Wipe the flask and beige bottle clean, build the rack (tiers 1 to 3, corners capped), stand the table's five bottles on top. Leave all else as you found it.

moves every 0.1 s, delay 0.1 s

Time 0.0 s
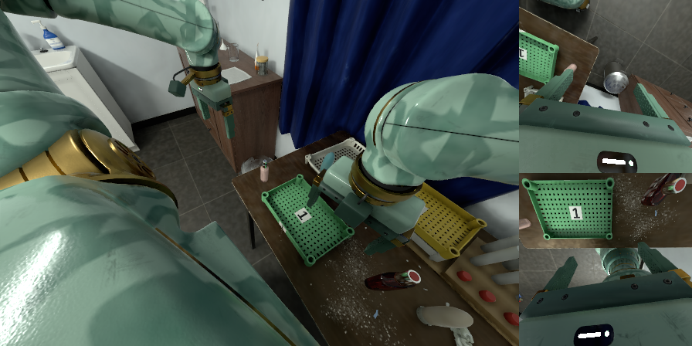C551 R535579281500600500568500427110e591512237 L468578354501600500431500573110e407500322 E547552

hold
E491499
E468495
E435491
E401486
E375482
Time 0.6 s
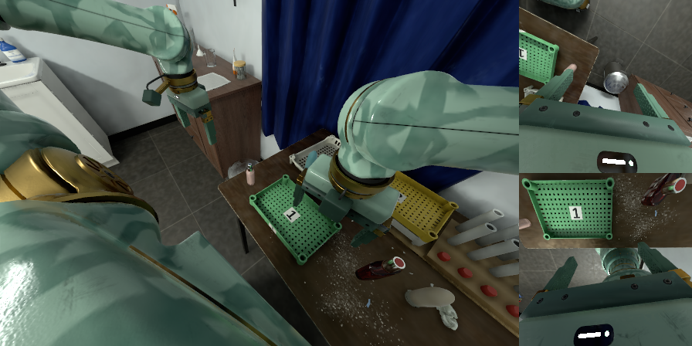C550 R526580286500600500579500439110e588513251 L449578348501600500421500561110e394501307 E538550

E359480
E358479
E370481
E396485
E433491
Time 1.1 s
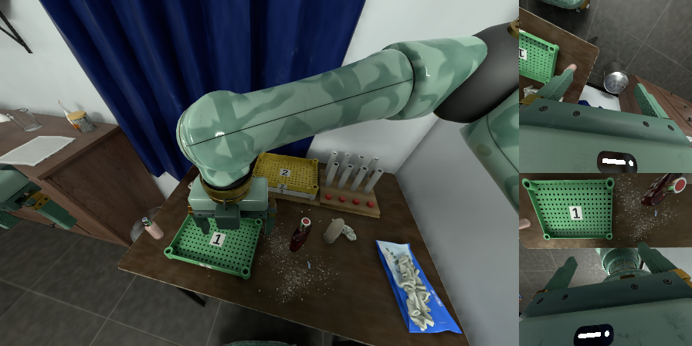C544 R483582290500600500600500505110e554515303 L385580287500600501400500495110e369503219 E497544

hold
hold
hold
hold
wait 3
R500496499e500490496 L500496499e502493501
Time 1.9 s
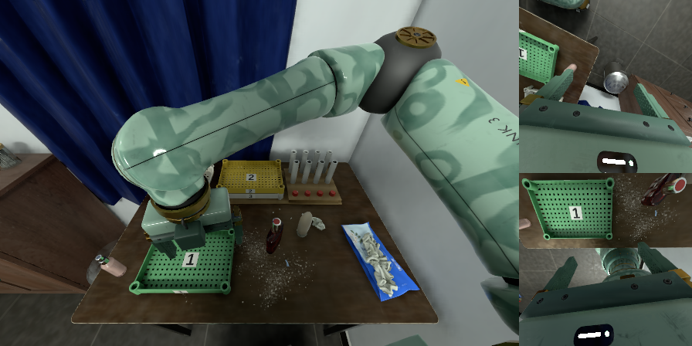C543 R473582286500600500598500522110e540515311 L376581266500600501403500478110e373503197 E487543

R500490499e500475491 L500490499e505481501
R501482498e501463486 L501481498e507471502
R501476498501500500500e501461485 L501475498501500500500e507468501
R500472499e502461485 L501472499e506468500
R500474499e502466487 L500475500e504472501
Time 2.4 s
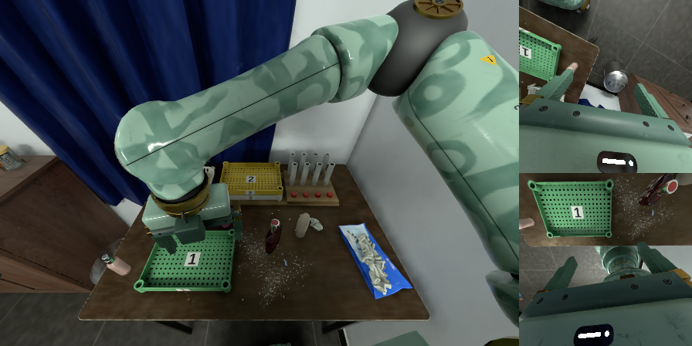C543 R472581288500600501598500522110e540508309 L376579268500600501403500478110e375499200 E487543

R500478500e502472490 L500479500e502476502
R500480500e501474491 L500480500e501477502
R500478500e501473491 L501478500e502475502
R500478500e501474491 L501478500e502476502
R501480500e501476492 L500480500e501478502
